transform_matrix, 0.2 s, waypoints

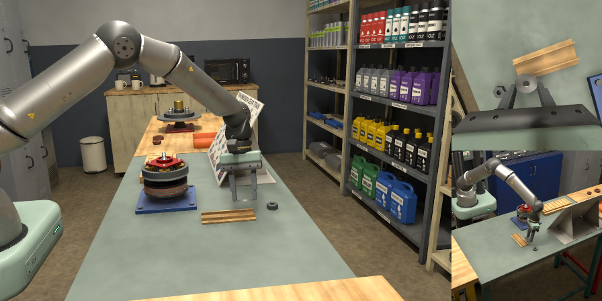R 617 192 861, 4 -24 -97, -97 24 -10, 44. Base. Camera 474 -727 1247, 10 96 -26, 99 -11 -3
matrix: -0.252 -0.967 0.041 0.617 -0.941 0.235 -0.241 0.192 0.224 -0.099 -0.970 0.861; gripper: 0.044
base: 0.000 0.000 0.000

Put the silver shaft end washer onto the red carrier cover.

matrix: -0.207 -0.978 0.035 0.602 -0.957 0.195 -0.213 0.201 0.202 -0.078 -0.976 0.906; gripper: 0.034
